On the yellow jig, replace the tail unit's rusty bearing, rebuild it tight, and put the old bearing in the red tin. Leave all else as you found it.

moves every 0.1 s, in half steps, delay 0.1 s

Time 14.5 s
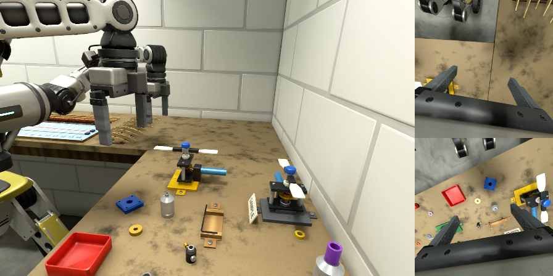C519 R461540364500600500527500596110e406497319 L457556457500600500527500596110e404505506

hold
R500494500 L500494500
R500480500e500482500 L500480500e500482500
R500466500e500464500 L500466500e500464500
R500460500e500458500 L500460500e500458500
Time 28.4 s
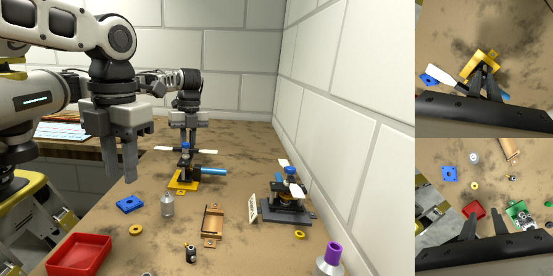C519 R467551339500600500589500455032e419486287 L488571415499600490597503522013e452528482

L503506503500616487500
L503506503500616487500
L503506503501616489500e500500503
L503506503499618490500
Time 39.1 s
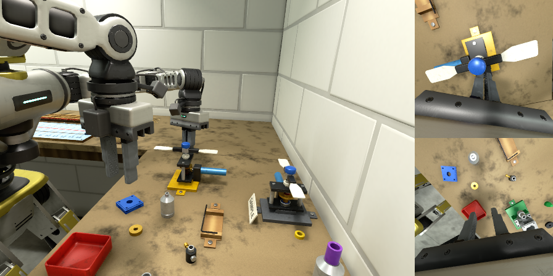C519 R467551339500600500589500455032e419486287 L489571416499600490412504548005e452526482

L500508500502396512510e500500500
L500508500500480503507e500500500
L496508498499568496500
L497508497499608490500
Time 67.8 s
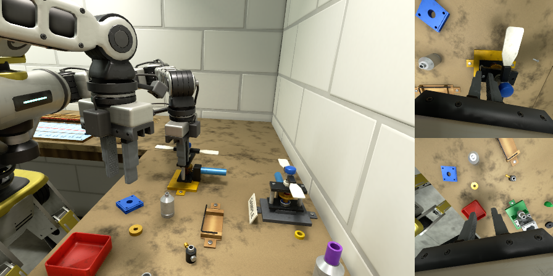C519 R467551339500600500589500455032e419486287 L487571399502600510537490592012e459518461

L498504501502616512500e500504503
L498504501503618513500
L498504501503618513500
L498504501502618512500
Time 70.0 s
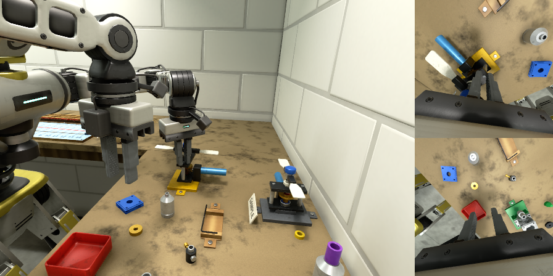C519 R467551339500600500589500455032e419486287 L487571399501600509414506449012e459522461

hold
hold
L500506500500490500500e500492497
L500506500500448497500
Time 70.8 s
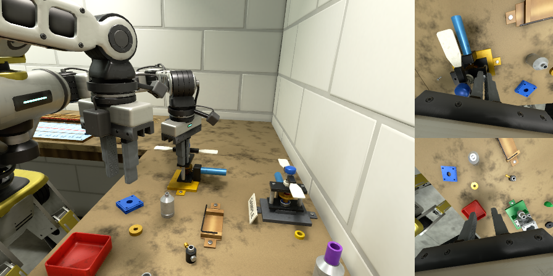C519 R467551339500600500589500455032e419486287 L487571399501600509457508410006e459522461

L501506502499380490500
L500506503498380488500e500496500
L500506503500380487500
L500506503499380490500
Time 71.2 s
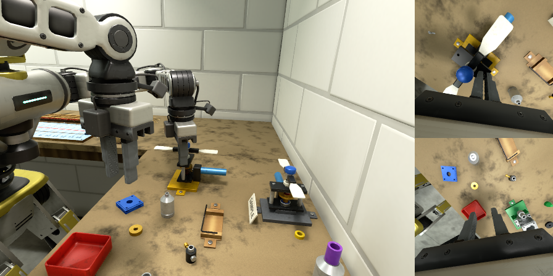C519 R467551339500600500589500455032e419486287 L487571399502600509544507410006e459521461

L500506503499380490500
L500506503499380490500e500492497
L500506503499380490500
L500506503499380490500
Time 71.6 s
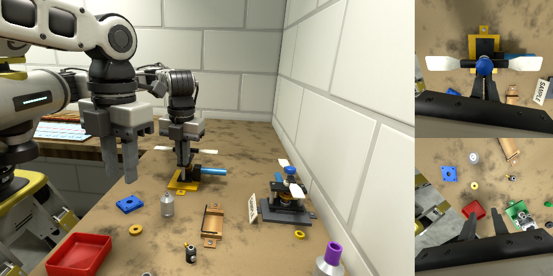C519 R467551339500600500589500455032e419486287 L487571399502600509598500478005e459520461

L500506503499380490500
L500506503499380490500e500496497
L498506504499380490500
L498506504501380489500
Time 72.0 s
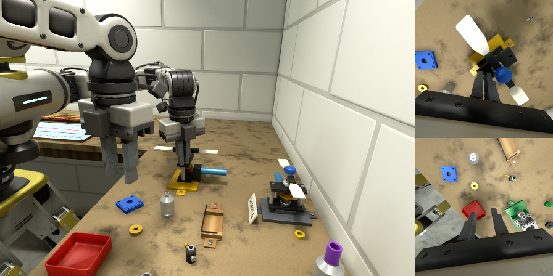C519 R467551339500600500589500455032e419486287 L487571399501600509578493562005e459519461

L497506503499380490500e500498500
L497506503499380490500
L498506501499380490500e500494497
L498506501499380490500
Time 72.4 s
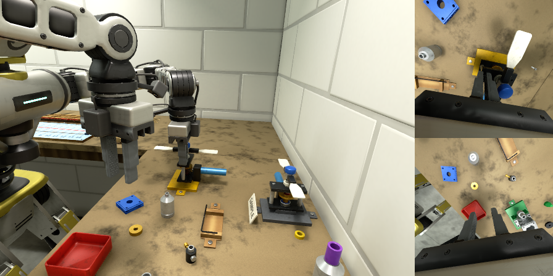C519 R467551339500600500589500455032e419486287 L487571399502600509499491600005e459518461

L498506501499380490500
L498506501499380490500e500496497
L498506501499380490500
L498506501499380490500
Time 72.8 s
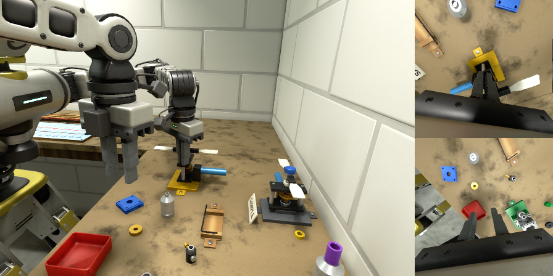C519 R467551339500600500589500455032e419486287 L487571399501600509421495561005e459517461

L498506501499396490510e498492501
L498506501500480497507
L500506500501568507500
L500506500502608512500
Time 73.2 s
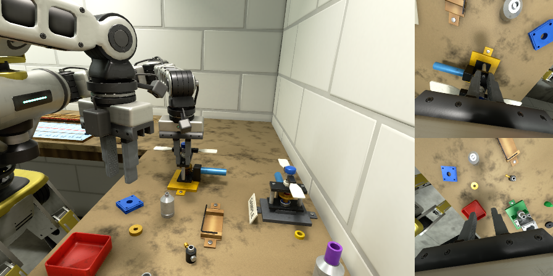C519 R467551339500600500589500455032e419486287 L487571399501600509400501509014e459516461

L501506502502616512500e502508499
L501504502502616512500
L501506502502618512500
L498506501502618512500e500504503
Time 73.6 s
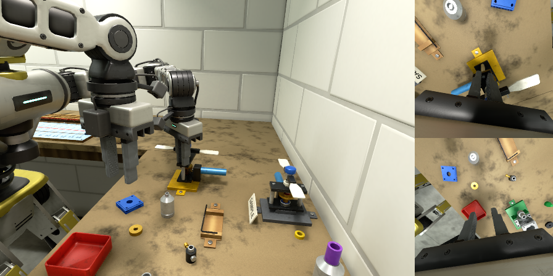C519 R467551339500600500589500455032e419486287 L487571399501600510441493580012e459518460

L497506500502618512500
L498506501502618512500
L498506501502618514500e500506503
L500506500503616513500
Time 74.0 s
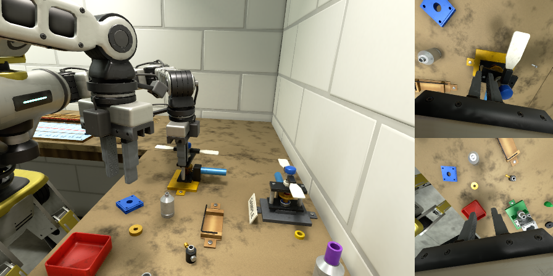C519 R467551339500600500589500455032e419486287 L487571399502600509527490596012e459519461

L500506500502616512500
L500506500502618512500
L498506501502618512500e500500500
L500506500502618512500
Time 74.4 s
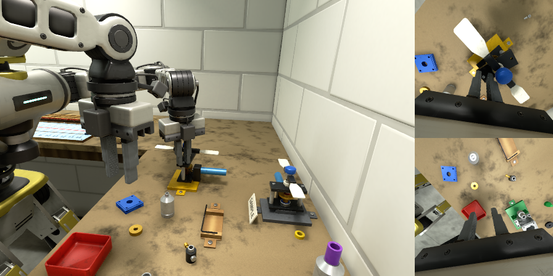C519 R467551339500600500589500455032e419486287 L487571399502600510592495539012e459520461

L500506500502618512500
L500506500502618512500
L498506501502618512500e502506499
L501506502502618512500
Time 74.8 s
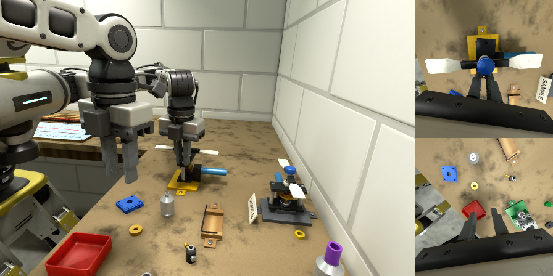C519 R467551339500600500589500455032e419486287 L487571399502600509588503452012e459521461

L501506502502618512500
L500506500502616512500e500502500
L500506500502616512500
L500506500502618512500
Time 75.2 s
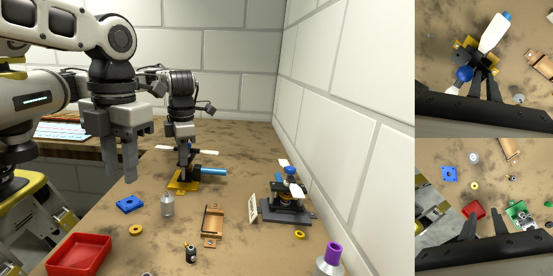C519 R467551339500600500589500455032e419486287 L487571399502600509518509402012e459521461

L498506501502618512500e500504503
L500506503502618512500
L500506503502610512500
L500506500502568509500
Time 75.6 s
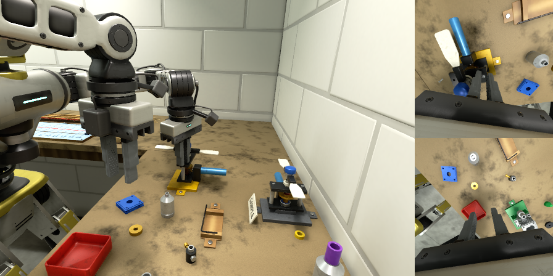C519 R467551339500600500589500455032e419486287 L487571399502600509434508426012e459522461

hold
L500506500500504500500
hold
hold
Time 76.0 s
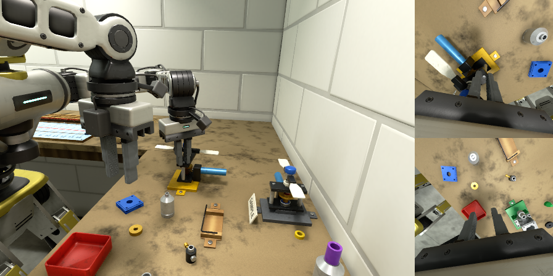C519 R467551339500600500589500455032e419486287 L487571399501600509414506449012e459522461

L500506500500498503488
hold
hold
hold
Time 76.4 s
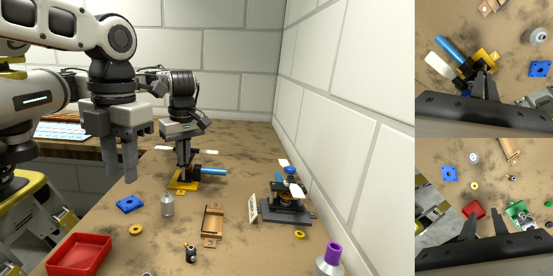C519 R467551339500600500589500455032e419486287 L487571399501600509414505449006e459522461

L498506501502492499500
L498506501500450494500e500498500
L498506501498404491500
L500506500498384488500e500498500
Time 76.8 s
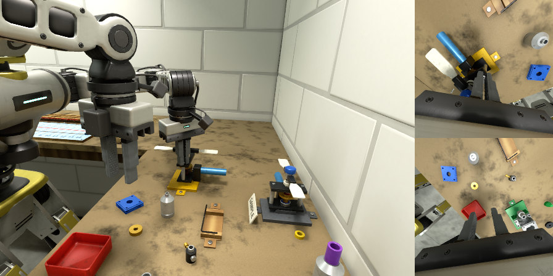C519 R467551339500600500589500455032e419486287 L487571399501600509423507436006e459522461

L500506500499380490500
L500506500499380490500e500496497
L498506501499380490500
L500506503501380489500
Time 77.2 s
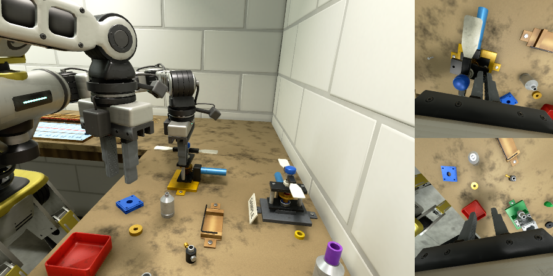C519 R467551339500600500589500455032e419486287 L487571399501600509501509400006e459521461

L500506503499380490500e500496500
L500506503499380490500
L500506503501380489500
L500506503501380489500
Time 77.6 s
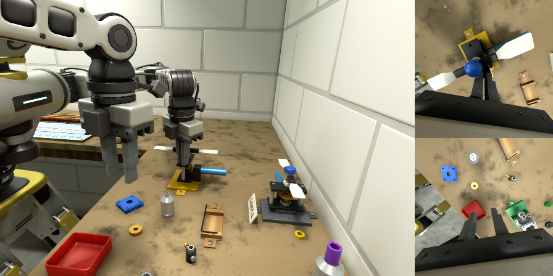C519 R467551339500600500589500455032e419486287 L487571399501600509579504438006e459520461

L500506503499380490500e500498500
L500506503499380490500
L500506503499380490500
L500506503499380490500e498492501
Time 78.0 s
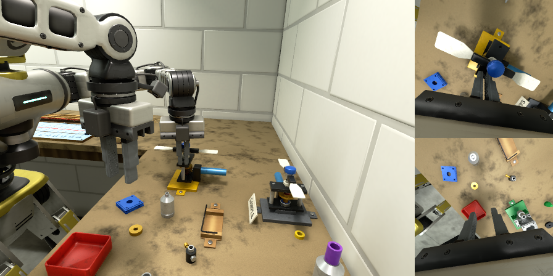C519 R467551339500600500589500455032e419486287 L487571399501600509597497523006e459520461

L500506503500380487500
L500506503501380489500
L498506501499380490500
L498506501499380490500e498494501
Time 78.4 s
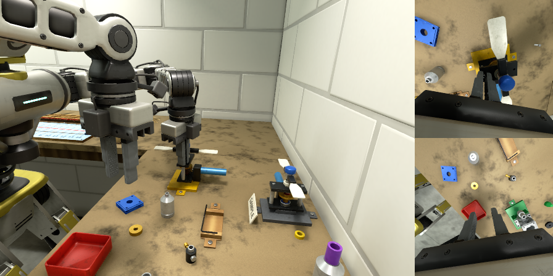C519 R467551339500600500589500455032e419486287 L487571399501600509543491590005e459519461

L498506501499380490500
L498506501499380490500
L498506501501380489500
L498506501501380489500e498494501
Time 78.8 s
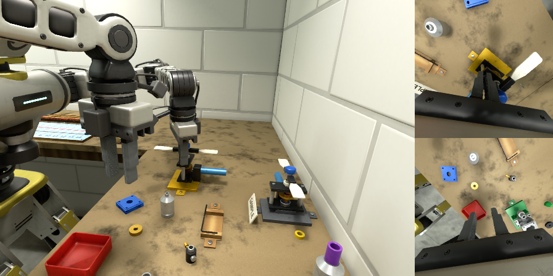C519 R467551339500600500589500455032e419486287 L487571399501600509456492589005e459518461

L498506501498380488500
L498506501498380488500
L498506501499396490510e498494501
L498506501502480499507
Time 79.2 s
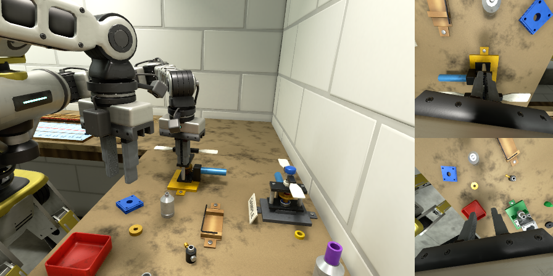C519 R467551339500600500589500455032e419486287 L487571399501600509402499521005e459517461

L500506500501568507500
L501506502502608512500
L501506502502616512500e502506499
L500506500502618512500
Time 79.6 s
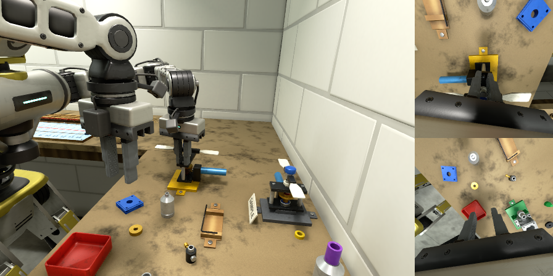C519 R467551339500600500589500455032e419486287 L487571399501600509412497547013e459517461

L498506501502618512500
L498506501503618513500e500506503
L497506500503618513500
L497506500503618513500
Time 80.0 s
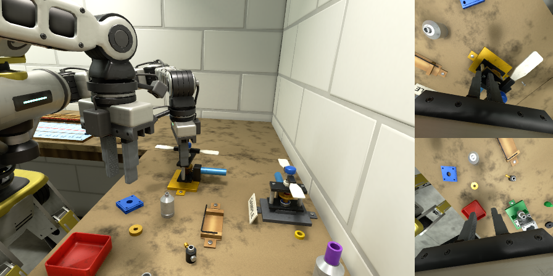C519 R467551339500600500589500455032e419486287 L487571399502600510482491598013e459518461

L497506500500618513500e502506499
L498506501500618513500
L498506501502618512500
L498506501502616512500
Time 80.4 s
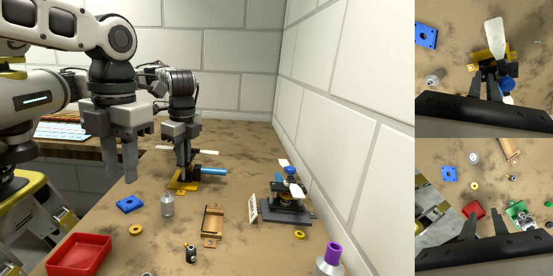C519 R467551339500600500589500455032e419486287 L487571399502600509566492575012e459519461

L498506501502616512500e502502496
L500506500502618512500
L500506500502618512500
L500506500502618512500e502504496
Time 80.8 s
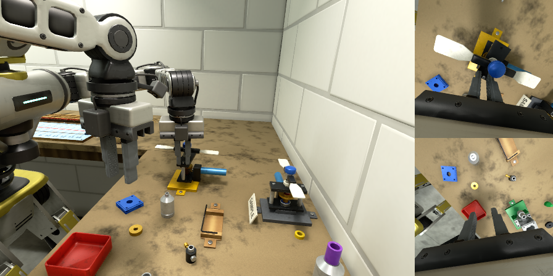C519 R467551339500600500589500455032e419486287 L487571399502600509600499495013e459520461

L500506500502618512500
L500506500502618512500
L498506501502618512500e500504503
L498506501502618512500
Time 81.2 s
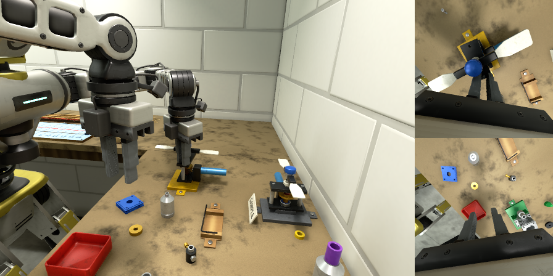C519 R467551339500600500589500455032e419486287 L487571399501600509559507419013e459521461

L497506500502618512500
L497506500502618512500e500504500
L498506501502618512500
L498506501502618512500
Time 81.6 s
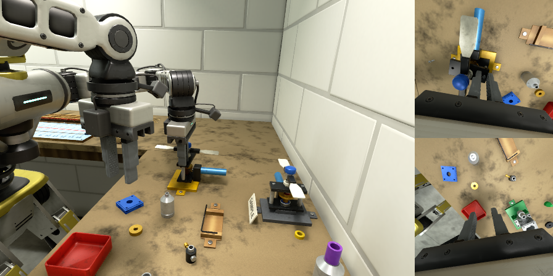C519 R467551339500600500589500455032e419486287 L487571399502600509473509404012e459521461

L498506501502608512500e502502496
L500506500502568509500
hold
hold
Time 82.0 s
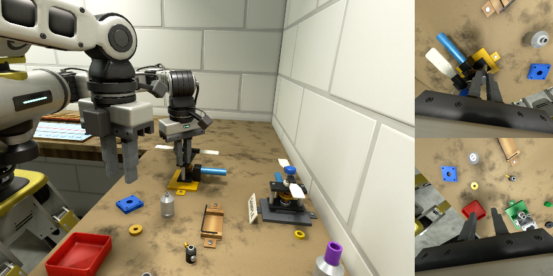C519 R467551339500600500589500455032e419486287 L487571399501600509415506447012e459522461

L498506501500500500500
hold
hold
L498506501501500502487
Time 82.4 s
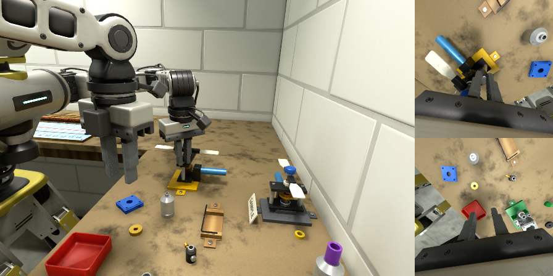C519 R467551339500600500589500455032e419486287 L487571399502600509414506449013e459522461

hold
hold
L500506500500498500500
L500506500500490500500
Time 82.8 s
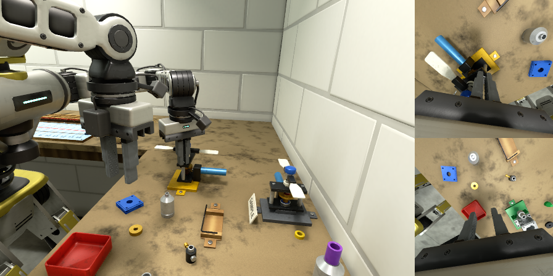C519 R467551339500600500589500455032e419486287 L487571399501600509414506450006e459522461

L500506500499448496500
L500506500498404491500
L500506500499386490500e498498504
L500506500499382490500
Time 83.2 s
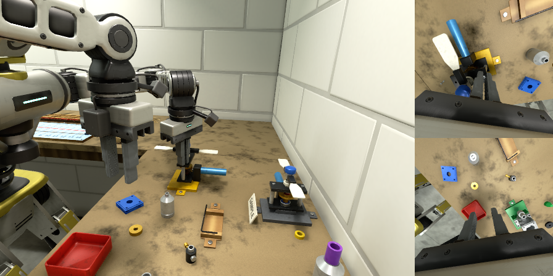C519 R467551339500600500589500455032e419486287 L487571399501600509447508415006e459522461

L500506500501380489500
L500506500501380489500e500498497
L500506500498380488500
L501506502498380488500
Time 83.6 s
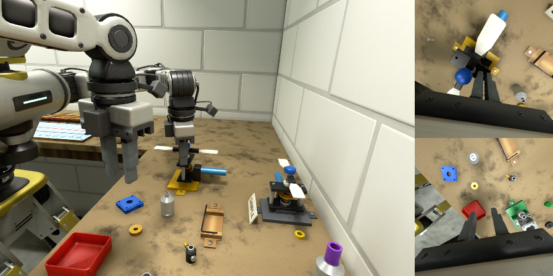C519 R467551339500600500589500455032e419486287 L487571399501600509533508406005e459521461

L501506502499380490500e500498500
L500506503499380490500
L500506503501380489500
L500506503499380490500e500494497
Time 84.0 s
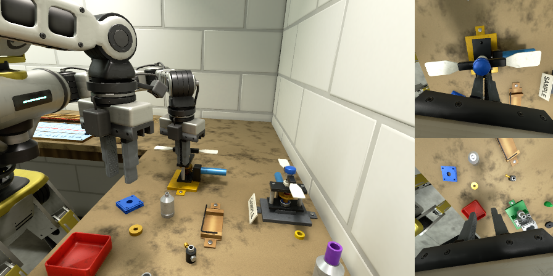C519 R467551339500600500589500455032e419486287 L487571399501600509594502467006e459521461

L498506501499380490500
L500506503500380487500
L500506503501380489500
L498506501499380490500e500496497
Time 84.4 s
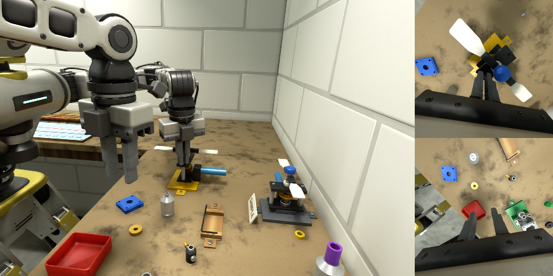C519 R467551339500600500589500455032e419486287 L487571399502600510584493553006e459520461

L498506501499380490500
L498506501498380488500
L498506501498380488500e498494504
L498506501499380490500
